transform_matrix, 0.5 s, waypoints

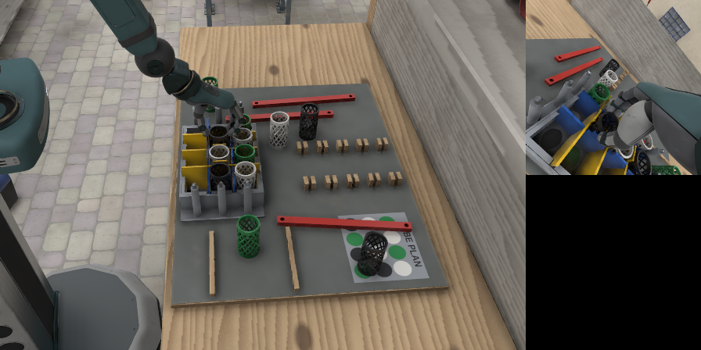R 509 -26 122, 0 -1 -100, 100 -8 0, 39, tips 14 18 124, 23 71 125, 6 73 125. Base. Camera 372 -868 843, 19 67 -71, 97 -26 2
matrix: 0.075 0.997 0.002 0.509 0.997 -0.075 -0.011 -0.026 -0.011 0.003 -1.000 0.122; gripper: 0.039; thumb: 0.014 0.018 0.124; index: 0.023 0.071 0.125; middle: 0.006 0.073 0.125
base: 0.000 0.000 0.000

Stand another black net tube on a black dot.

matrix: 0.078 0.997 0.002 0.509 0.997 -0.078 -0.010 -0.026 -0.009 0.003 -1.000 0.126; gripper: 0.043; thumb: 0.014 0.015 0.124; index: 0.024 0.074 0.125; middle: 0.006 0.076 0.126
